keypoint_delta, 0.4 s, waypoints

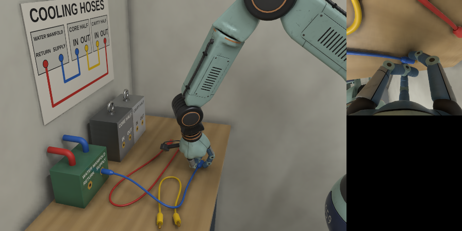R 85 553 821, 18 93 33, 44 -38 82, 26, tips 0 24 116, 16 10 148, -17 10 148. Base. Camera 565, 0 41 91, 100 0 0

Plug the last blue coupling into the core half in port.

R500500500509492516492507484t500500500i488491499m514491499 B501499500
